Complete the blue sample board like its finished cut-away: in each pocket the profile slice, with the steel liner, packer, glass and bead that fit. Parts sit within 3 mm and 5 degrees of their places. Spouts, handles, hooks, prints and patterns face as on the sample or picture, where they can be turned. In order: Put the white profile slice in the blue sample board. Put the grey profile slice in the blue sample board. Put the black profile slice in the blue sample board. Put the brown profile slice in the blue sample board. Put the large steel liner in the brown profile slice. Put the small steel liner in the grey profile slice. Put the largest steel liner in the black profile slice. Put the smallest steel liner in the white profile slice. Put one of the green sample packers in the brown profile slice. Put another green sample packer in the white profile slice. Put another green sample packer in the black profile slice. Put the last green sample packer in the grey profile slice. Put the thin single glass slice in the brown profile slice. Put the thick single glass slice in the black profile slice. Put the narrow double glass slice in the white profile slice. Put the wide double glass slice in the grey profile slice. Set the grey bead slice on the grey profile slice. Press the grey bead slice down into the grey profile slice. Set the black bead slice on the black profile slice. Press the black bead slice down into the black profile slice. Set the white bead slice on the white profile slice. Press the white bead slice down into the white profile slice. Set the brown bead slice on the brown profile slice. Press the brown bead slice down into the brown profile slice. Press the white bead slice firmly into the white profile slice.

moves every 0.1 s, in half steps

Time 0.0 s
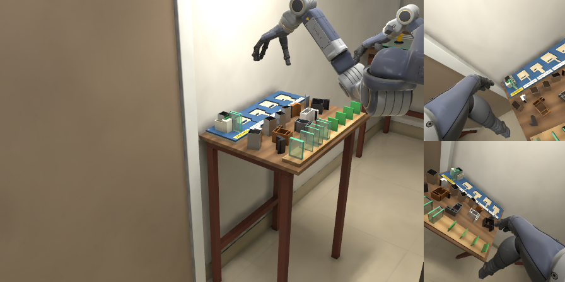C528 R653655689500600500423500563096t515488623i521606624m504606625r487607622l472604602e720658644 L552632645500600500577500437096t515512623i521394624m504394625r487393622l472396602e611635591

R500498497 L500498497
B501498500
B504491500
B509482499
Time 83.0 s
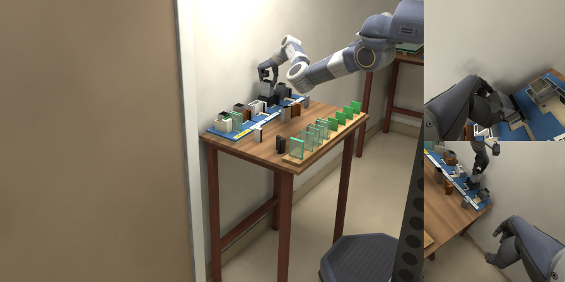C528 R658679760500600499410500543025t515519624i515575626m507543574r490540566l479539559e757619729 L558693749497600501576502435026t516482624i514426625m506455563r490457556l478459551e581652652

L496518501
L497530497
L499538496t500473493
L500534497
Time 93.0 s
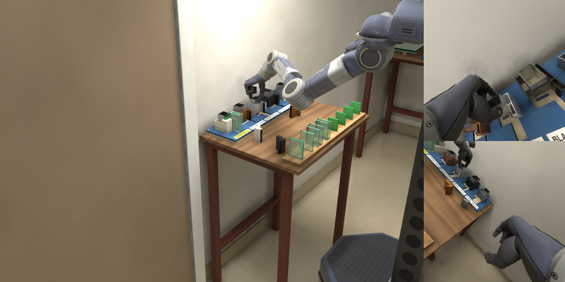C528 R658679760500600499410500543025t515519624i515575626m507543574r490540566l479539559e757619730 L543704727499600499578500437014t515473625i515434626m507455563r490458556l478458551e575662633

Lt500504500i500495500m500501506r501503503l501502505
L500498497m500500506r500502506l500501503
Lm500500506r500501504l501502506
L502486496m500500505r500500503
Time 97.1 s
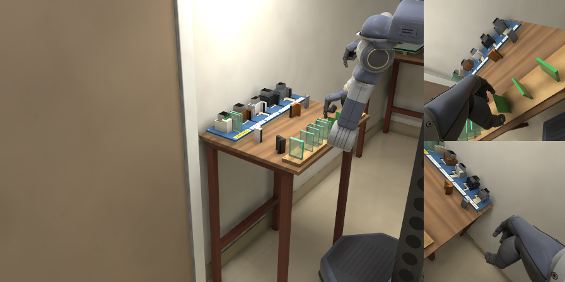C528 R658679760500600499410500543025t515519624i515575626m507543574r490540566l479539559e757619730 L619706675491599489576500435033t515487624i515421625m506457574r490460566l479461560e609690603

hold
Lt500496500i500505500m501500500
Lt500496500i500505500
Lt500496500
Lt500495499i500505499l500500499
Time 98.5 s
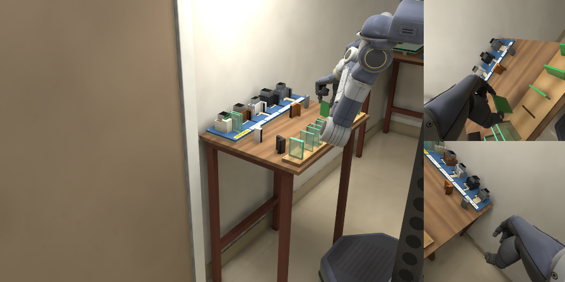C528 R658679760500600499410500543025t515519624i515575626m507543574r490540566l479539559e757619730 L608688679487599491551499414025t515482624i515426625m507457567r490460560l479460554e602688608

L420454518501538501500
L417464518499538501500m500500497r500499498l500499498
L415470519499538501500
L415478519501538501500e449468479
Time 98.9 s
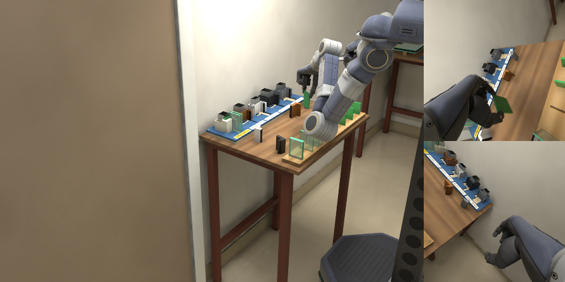C528 R658679760500600499410500543025t515519624i515575626m507543574r490540566l479539559e757619730 L590680684484599495525499403025t515482624i515426625m507457564r490459557l479459552e589681607

L413482519501538501500m500499499r499499499l500499499
L411488521500538500500
L411492521500538500500
L411498521501538501500m500499500r500498499
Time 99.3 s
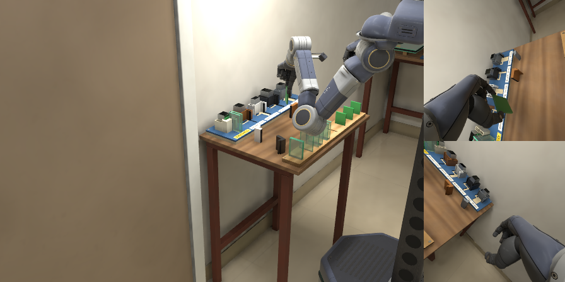C528 R658679760500600499410500543025t515519624i515575626m507543574r490540566l479539559e757619730 L570677689483599499497499400025t515482624i515426625m507456563r490458556l478458551e579674604

L411502521501538501500
L411508521501538501500
L413512519501538501500
L414520521501538501500
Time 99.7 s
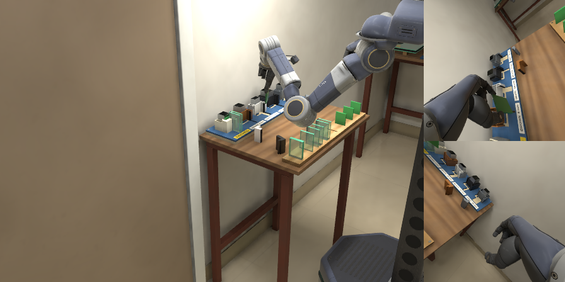C528 R658679760500600499410500543025t515519624i515575626m507543574r490540566l479539559e757619730 L551678694483598504469499405025t515482624i515426625m507455563r490457556l478458551e571666606

L415528519501538501500
L420540518501538501500
L430552515503538503500
L451556509503530503500
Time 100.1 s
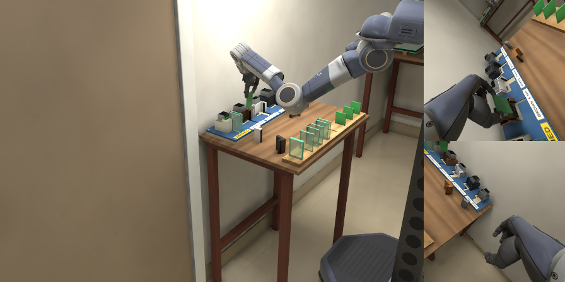C528 R658679760500600499410500543025t515519624i515575626m507543574r490540566l479539559e757619730 L534687699485598510443500418025t515482624i515426625m507455563r490457556l478458551e565657615

L474554501501522501500
L493542498
L500526497500504503500
L500514497
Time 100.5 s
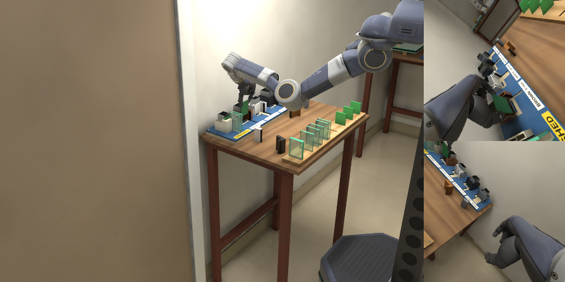C528 R658679760500600499410500543025t515519624i515575626m507543574r490540566l479539559e757619729 L530696700485598512435500424025t515482624i515426625m507455563r490457556l478458551e566657618

L500504497500500500500
hold
hold
hold
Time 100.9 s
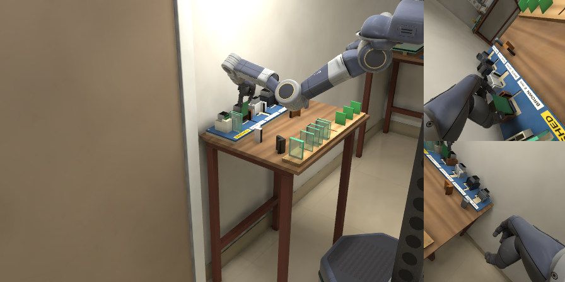C528 R658679760500600499410500543025t515519624i515575626m507543574r490540566l479539559e757619730 L530697700485598512435500424025t515482624i515426625m507455563r490457556l478458551e566657618

L501512501
L500524506501500501500
L498524507
L497518505503502500500
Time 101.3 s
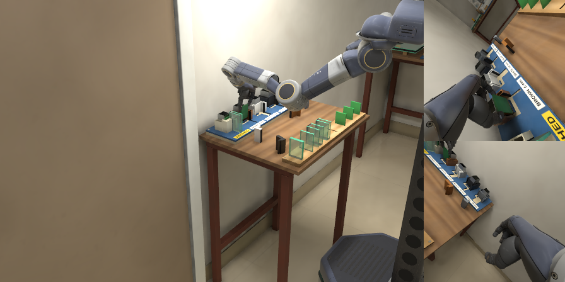C528 R658679760500600499410500543025t515519624i515575626m507543574r490540566l479539559e757619730 L530701702485598513435500424025t515482624i515426625m507455563r490457556l478458551e566657620

L498510507
L500506506500502500500
L500506503
L499510499499500499500
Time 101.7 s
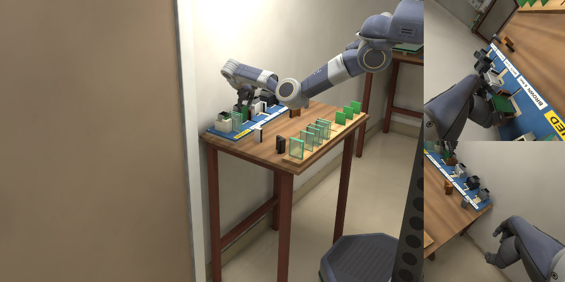C528 R658679760500600499410500543025t515519624i515575626m507543574r490540566l479539559e757619730 L529703703485598513434500425025t515482624i515426625m507455563r490457556l478458551e566657622

L500510497496498496500
L499508496495498494500
L500504497496498496500
L500500497
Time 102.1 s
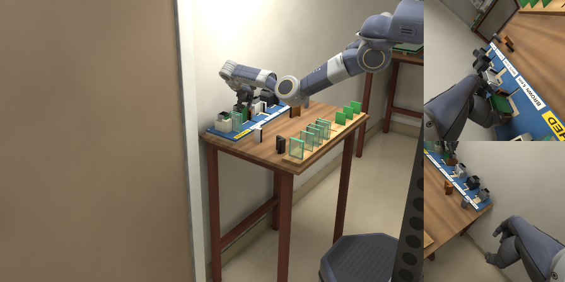C528 R658679760500600499410500543025t515519624i515575626m507543574r490540566l479539559e757619730 L529705703489599510435500424025t515482624i515426625m507455563r490457556l478458551e566655624

hold
hold
Lt500489498i501511498
Lt499500500i500501500
Lt500502500i500499500
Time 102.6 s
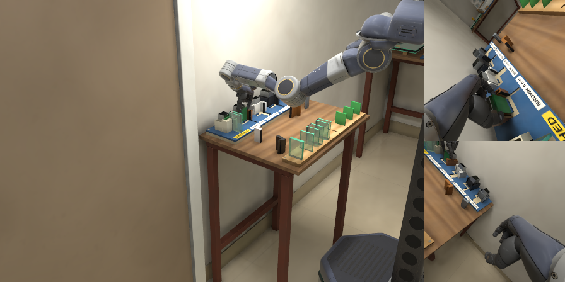C528 R658679760500600499410500543025t515519624i515575626m507543574r490540566l479539559e757619729 L529705703489599510435500424027t514483624i514426625m507455563r490457556l478458551e566655624

Lt500502500i500497500
Lt500503500i500496500
Lt500506500i500493500m500501503r500501502l500501501
Lt500504500m500501507r500504504l501503503
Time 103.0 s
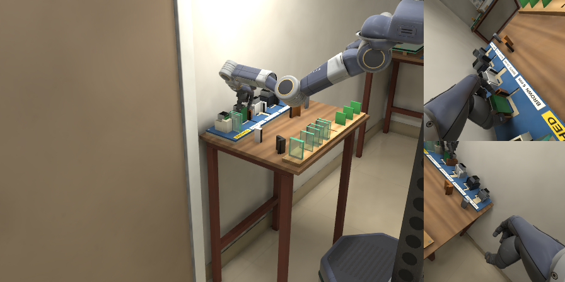C528 R658679760500600499410500543025t515519624i515575626m507543574r490540566l479539559e757619730 L529705703489599510435500424034t514487624i514420625m507456564r490457557l478459551e566655624

Li501497500m500502507r500501505l500501504
L501498499m500501507r500501503l500501503
Lm500500505r500499505l500499504
L501498499l501501504
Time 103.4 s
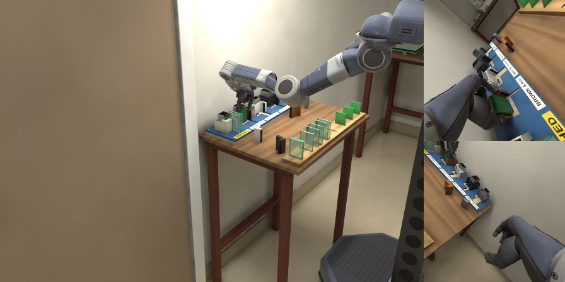C528 R658679760500600499410500543025t515519624i515575626m507543574r490540566l479539559e757619729 L529705703489599510435500424036t514489624i515418625m507457573r490459562l478460556e566655624

Ll501501504
Lr500500502
hold
L503486497500498500500r500501501e495494494
L509466498500492500500r500501501e494496484
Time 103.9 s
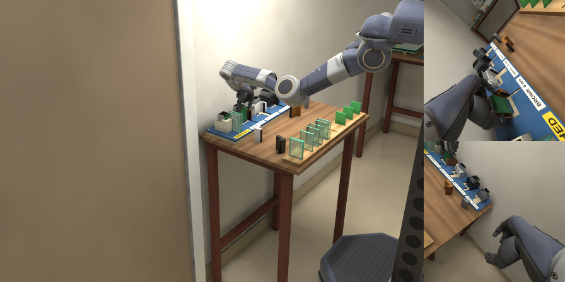C528 R658679760500600499410500543025t515519624i515575626m507543574r490540566l479539559e757619729 L529704703489599509435500424036t515489624i515418625m507456574r490459565l479461559e566655623

L524454494500482500500t501501500i500498500
L553452490500472500500
L572458487501466499500
L583466488501464499500t500501500
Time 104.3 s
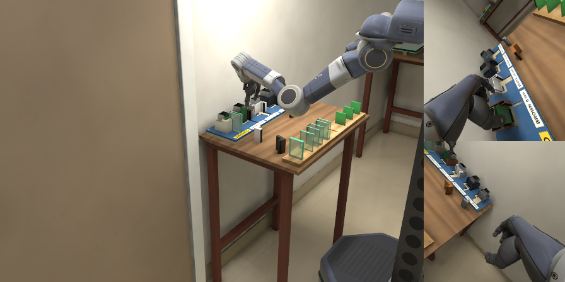C528 R658679760500600499410500543025t515519624i515575626m507543574r490540566l479539559e757619729 L539695701487599507451500413037t515489624i515417625m507456574r490460566l479461559e569662613

L588474488499464499500
L590480489499462499500
L590484489500462500500e535538476
L591486488500462500500
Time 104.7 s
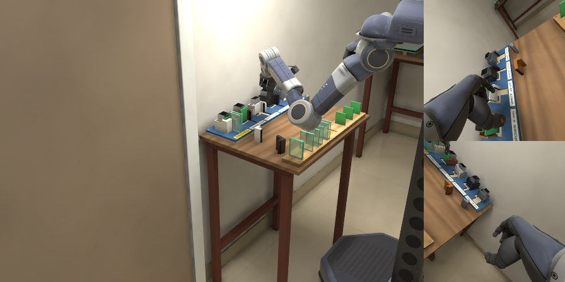C528 R658679760500600499410500543025t515519624i515575626m507543574r490540566l479539559e757619730 L558690699485599503477500403038t515490624i515416625m507456574r490460566l479461559e577672606

L591488485500462497500
L591492485500464497500
L590496487499464499500
L591496488500462500500
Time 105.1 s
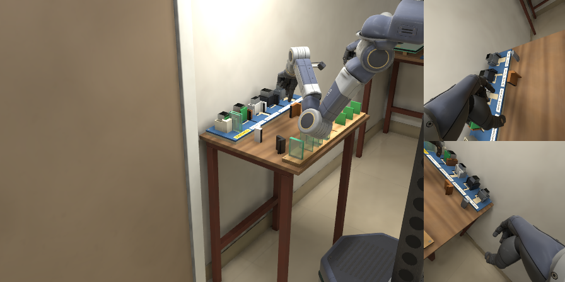C528 R658679760500600499410500543025t515519624i515575626m507543574r490540566l479539559e757619730 L577688696486599499505500400038t515490624i515416625m507456574r490460566l479461559e586680606

L590498487500462500500
L590502487500462500500
L590504487499462499500
L589504485499462499500e519506539
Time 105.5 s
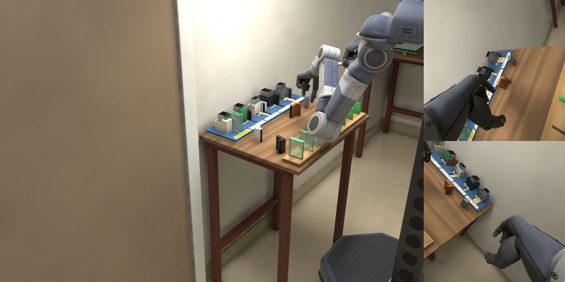C528 R658679760500600499410500543025t515519624i515575626m507543574r490540566l479539559e757619730 L597689694487599495533500405038t515490624i515416625m507456574r490460566l479461559e595684611

L587508486500462500500
L587512486500462500500
L580512487500466500500
L559512490500474500500
